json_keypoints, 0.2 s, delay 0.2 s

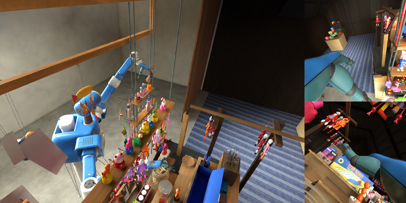R 583 -498 30, 70 -44 -56, 47 -30 83, 32, tips 92 71 71, 22 116 120, 4 120 123. L 569 273 346, -12 -40 -91, -99 16 6, 96, tips 15 12 123, 21 -106 124, 4 -106 125. Base. Camera 321 -1078 1036, 19 80 -57, 98 -22 3
{"right": {"points": [498.9, -445.2, 97.0, 571.0, -490.2, 8.4, 595.6, -505.6, 51.4], "thumb": [92.5, 71.0, 71.4], "index": [22.1, 115.8, 119.8], "middle": [3.9, 120.0, 123.1]}, "left": {"points": [584.1, 321.2, 454.8, 512.2, 281.8, 349.7, 626.6, 263.5, 342.4], "thumb": [15.2, 12.0, 123.1], "index": [21.2, -105.6, 124.3], "middle": [4.1, -106.2, 125.3]}, "base": [0.0, 0.0, 0.000]}

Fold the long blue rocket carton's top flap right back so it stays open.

{"done": true}
